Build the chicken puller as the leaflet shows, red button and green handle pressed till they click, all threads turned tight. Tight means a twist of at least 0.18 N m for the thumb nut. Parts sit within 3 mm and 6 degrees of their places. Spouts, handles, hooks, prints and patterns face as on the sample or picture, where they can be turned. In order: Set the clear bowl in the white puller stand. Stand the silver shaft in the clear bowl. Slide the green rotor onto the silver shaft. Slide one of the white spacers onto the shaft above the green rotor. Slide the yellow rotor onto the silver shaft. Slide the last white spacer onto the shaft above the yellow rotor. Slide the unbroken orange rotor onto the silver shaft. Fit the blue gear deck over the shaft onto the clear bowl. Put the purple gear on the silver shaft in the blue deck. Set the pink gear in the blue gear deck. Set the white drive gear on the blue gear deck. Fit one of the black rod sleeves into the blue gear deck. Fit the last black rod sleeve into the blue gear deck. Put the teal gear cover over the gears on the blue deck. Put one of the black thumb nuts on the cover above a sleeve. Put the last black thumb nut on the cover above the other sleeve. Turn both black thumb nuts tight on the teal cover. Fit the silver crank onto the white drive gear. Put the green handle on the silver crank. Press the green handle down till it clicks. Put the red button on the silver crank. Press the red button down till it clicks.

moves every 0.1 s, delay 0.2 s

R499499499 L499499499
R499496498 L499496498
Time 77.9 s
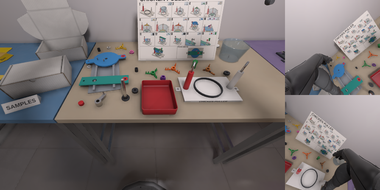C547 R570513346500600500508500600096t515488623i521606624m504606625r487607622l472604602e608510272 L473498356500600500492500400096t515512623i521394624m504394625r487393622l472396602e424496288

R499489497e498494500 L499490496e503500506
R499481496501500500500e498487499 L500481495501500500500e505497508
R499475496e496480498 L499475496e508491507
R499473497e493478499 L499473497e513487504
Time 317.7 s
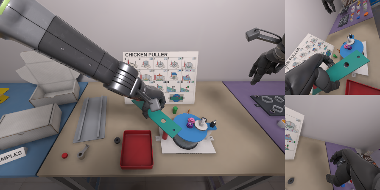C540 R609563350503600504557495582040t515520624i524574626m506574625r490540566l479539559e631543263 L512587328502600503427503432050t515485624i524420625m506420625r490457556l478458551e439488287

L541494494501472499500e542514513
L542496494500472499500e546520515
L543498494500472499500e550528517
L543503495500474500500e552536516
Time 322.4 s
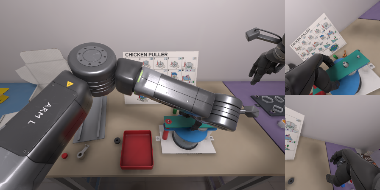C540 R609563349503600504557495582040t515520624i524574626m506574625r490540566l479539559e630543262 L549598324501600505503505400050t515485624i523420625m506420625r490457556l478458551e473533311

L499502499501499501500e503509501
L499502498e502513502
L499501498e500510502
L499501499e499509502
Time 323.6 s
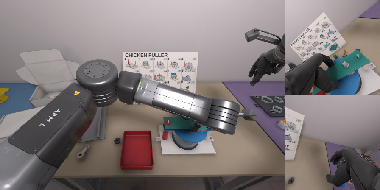C540 R609563349503600504557495582040t515520624i524574626m506574625r490540566l479539559e630543262 L549601325500600506503506400050t515485624i523420625m506420625r490457556l478458551e473543313

hold
hold
hold
hold
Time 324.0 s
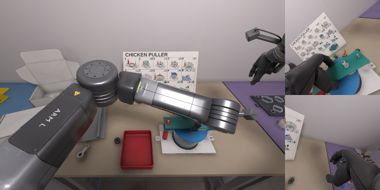C540 R609563350503600504557495582040t515520624i524574626m506574625r490540566l479539559e631543263 L549601325500600506503506400050t515485624i523420625m506420625r490457556l478458551e473544314

hold
hold
hold
hold
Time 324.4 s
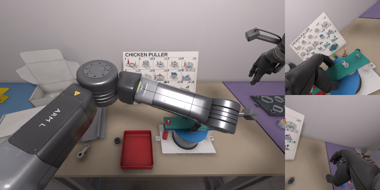C540 R609563350503600504557495582040t515520624i524574626m506574625r490540566l479539559e630543263 L549601325500600506503506400050t515485624i523420625m506420625r490457556l478458551e473544314

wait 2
Lt502483498i500509499
hold
L499499499
L499496498501500499500
L498496499501499499500
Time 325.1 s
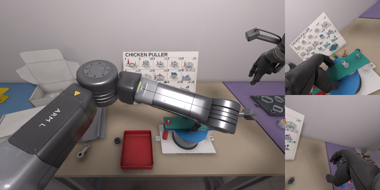C540 R609563350503600504557495582040t515520624i524574626m506574625r490540566l479539559e631543263 L549601325500600506503506400050t515485624i523420625m506420625r490457556l478458551e473544314

hold
hold
L498499498
hold
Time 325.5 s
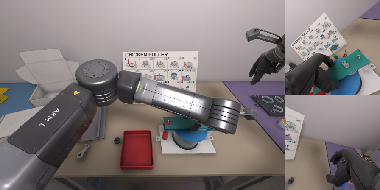C540 R609563349503600504557495582040t515520624i524574626m506574625r490540566l479539559e630543262 L549600325500600507504507400050t515485624i524420625m507420625r490457556l478458551e473543313

L500500499500501500500e502507500
Le500511501
L500499498500501500500
L499499498500500500500e501506500
L498499500500499500500
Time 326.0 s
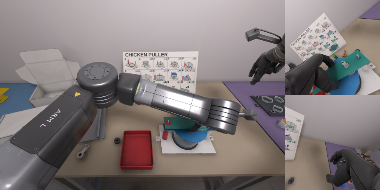C540 R609563349503600504557495582040t515520624i524574626m506574625r490540566l479539559e630543262 L549600325500600507503507400050t515485624i524420625m507420625r490457556l478458551e473546314

L497500500500498500500
L498500498
L499501498
L499502499
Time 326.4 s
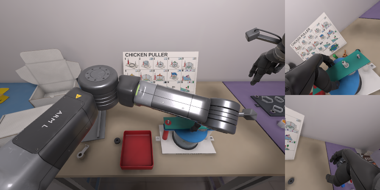C540 R609563349503600504557495582040t515520624i524574626m506574625r490540566l479539559e630543262 L549601325500600506504506400050t515485624i524420625m507420625r490457556l478458551e473548314

L499502499
L499501499500501500500
hold
Lt504482497
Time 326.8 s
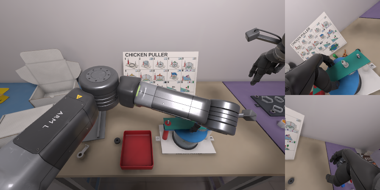C540 R609563349503600504557495582040t515520624i524574626m506574625r490540566l479539559e631543262 L549601325500600507504507400050t514485624i524420625m507420625r490457556l478458551e473548314

Lt503483497
Lt501492499i500504499m500504499
Lt499500500i500500501m500500501
Lt500501500i500499500m500499500
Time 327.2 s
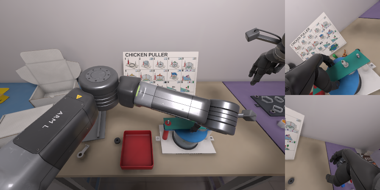C540 R609563350503600504557495582040t515520624i524574626m506574625r490540566l479539559e631543263 L549601325500600507503507400050t515485624i524420625m507420625r490457556l478458551e473548314

Lt500502500i500499500m500498500
Lt500502500i500498499m500498499
Lt500503500i500497500m500497500
Lt500505500i500496500m500497500r500500503l500501501
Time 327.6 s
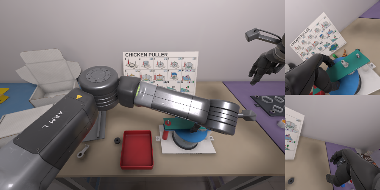C540 R609563350503600504557495582040t515520624i524574626m506574625r490540566l479539559e630543263 L549602325500600506503506400054t514487624i524418625m507418626r490457556l478458551e473548314

Li500498500r500501504l501502505
Li500499500r500504505l500502504
Lt501501500r500502505l501502504
L499493499r500500504l501502503
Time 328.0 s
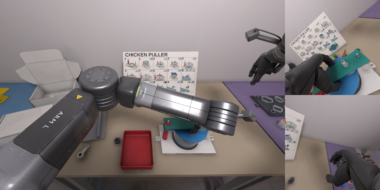C540 R609563349503600504557495582040t515520624i524574626m506574625r490540566l479539559e630543262 L549602325500600506503506400062t514492624i524415625m507415625r490458559l478460554e473548314

L499486499r500499503l501501503
R496501498 L491480505500502500500r500500502
R491505497500499500500 L479477513500506500500r500500502
R477512495500497500500 L466477522500510500500l500499501
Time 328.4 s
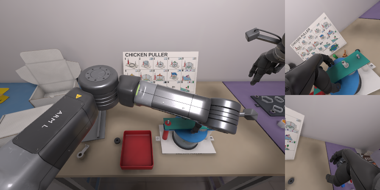C540 R609563349503600504557495582040t515520624i524574626m506574625r490540566l479539559e630543262 L549599324500600506503506400063t515492624i524414625m507414625r490459564l479462557e473547314

R459518492500495500500 L456478529500515500500r500500501
R445521489500493500500 L451480533500519500500e432490506
R439521487500492500500 L450481534499521500500l500500501
R438519486500491500500 L451481533499521500500
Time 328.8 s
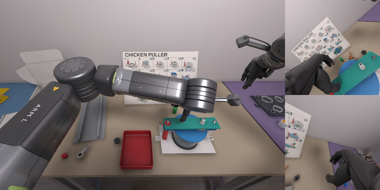C540 R600568348503600504554495584040t515520624i524574626m506574625r490540566l479539559e630544264 L537590333501600506489506401063t515492624i524415625m507414625r490459566l479461559e455543318

R437518486500489500500 L452480533500521500500
R438516487500488500500e483499526 L454479532500519501500
R438516486500488500500 L456478530500516501500
R437516486500488501500 L465478523500512500500
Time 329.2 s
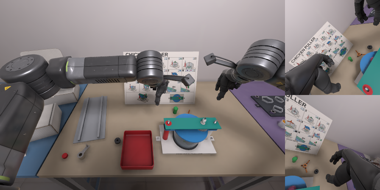C540 R575577342503600505542494591040t515520624i524574626m506574625r490540566l479539559e626546271 L517583347503600505460506409063t515492624i524415625m507414625r490459566l478461560e427542316

R437517486499487501500 L478482514500508500500
R438516487500487500500 L490487506
R438516487500487500500
R439517487500487500500 L500498499
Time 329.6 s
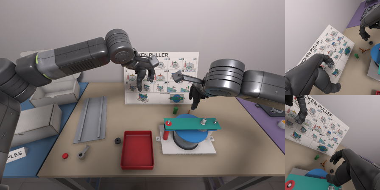C540 R549585337501600505525495597040t515520624i524574626m506574625r490540566l479539559e617547284 L503575358503600504444505417063t515492624i524415625m507414625r490459566l478461560e414542311

R439517487500487501500
R439518486500487501500
R440519486500488500500
R440521487500488500500
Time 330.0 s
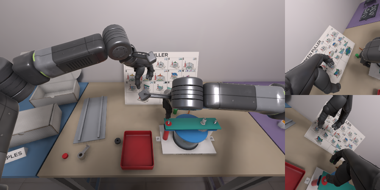C540 R523592332501600505506495600040t515520624i524574626m506574625r490540566l479539559e600550298 L503573358503600504443505418063t515492624i524415625m507414625r490459566l478461560e414541311

R440522487500489500500
R442525487500490501500
R444527488501490501500
R448533488501491501500
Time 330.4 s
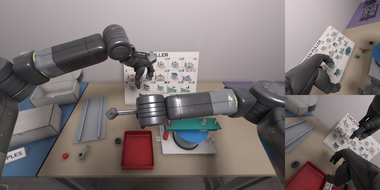C540 R497602326500600505488495599040t515520624i524574626m506574625r490540566l479539559e579555307 L503573358503600504443505418063t515492624i524415625m507414625r490459566l478461560e414541311

R456538490500493501500
R472535493500495501500
R488526497
R499515499
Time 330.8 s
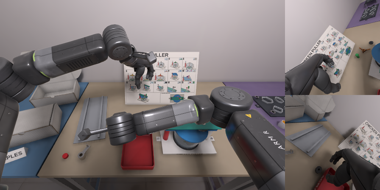C540 R475616322499600505476495597040t515520624i524574626m506574625r490540566l479539559e560562309 L503573358503600505443505418063t515492624i524415625m507414625r490459566l478461560e414541311

R502508499
R501502499500499500500
R501500499
hold
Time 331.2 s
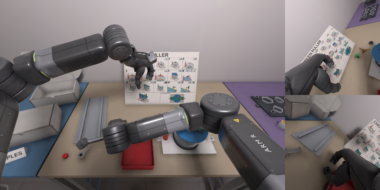C540 R472624321499600505474495596040t515520624i524574626m506574625r490540566l479539559e557567308 L503573358503600504443505418063t515492624i524415625m507414625r490459566l478461560e414541311

R501499499
hold
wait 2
R502499499 L503499498
hold
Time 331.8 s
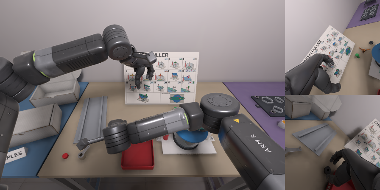C540 R472624321499600505473495596040t515520624i524574626m506574625r490540566l479539559e557567308 L503573358503600504443505418063t515492624i524415625m507414625r490459566l478461560e414541311

R502499499
hold
hold
R501505499 L501499499
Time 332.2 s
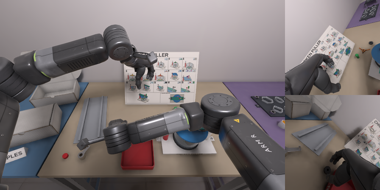C540 R472624321499600505473495596040t515520624i524574626m506574625r490540566l479539559e557567308 L503573358503600504443505418063t515492624i524415625m507414625r490459566l478461560e414541311

R502511499
R502512499
R501509499
R500506499
R500503499
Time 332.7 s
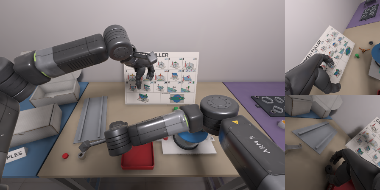C540 R473628321499600505473495596040t515520624i524574626m506574625r490540566l479539559e558569308 L503573358503600504443505418063t515492624i524415625m507414625r490459566l478461560e414541311

R501501499
hold
hold
Rt500503500i500496500m500498500
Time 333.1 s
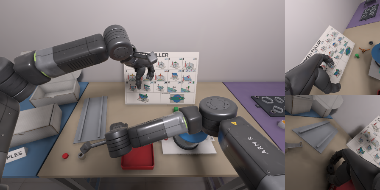C540 R472630321499600505473495596040t515520624i524574626m506574625r490540566l479539559e557570308 L503573358503600504443505418063t515492624i524415625m507414625r490459566l478461560e414541311

Rt500509500i500494500m500492500
Rt500510500i500494500m500489500
Rt500505500i500494500m500495500
Ri500497500m500499500
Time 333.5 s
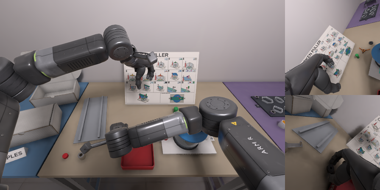C540 R472630321499600505473495596030t515525624i524570626m506570625r490540566l479539559e557570308 L503573358503600504443505418063t515492624i524415625m507414625r490459566l478461560e414541311

Rt501505498i500497499m500499499
Rt501511497i499496498m500496498r500500497l500500497
Rt501507498i499498499m500498499
Rt500507498i499496499m500497499r500500497l501500497
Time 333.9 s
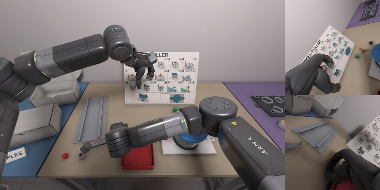C540 R472630321499600505473495596024t515528624i524567625m506566625r490540566l479539559e557570308 L503573358503600504443505418063t515492624i524415625m507414625r490459566l478461560e414541311

Rt501509498i500495499m500496499r500500497l501501498
Ri500494499l501501498
Rt501510498m500495499r500500497l500500498
Ri499494499r500500497l500500498
R501497499t501511497l500500498
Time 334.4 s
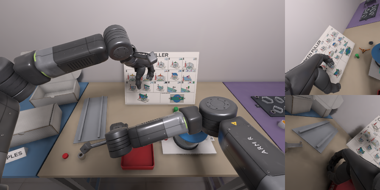C540 R472630321499600505473495596023t515529624i524567625m506566625r490540561l479540555e557570308 L503573358503600504443505418063t515492624i524415625m507414625r490459566l478461560e414541311

R501488499i499494498m500495498r500501497l500501498e501498501
R502476499 Le499498499
R503459499
R506444499r499501499l500501499
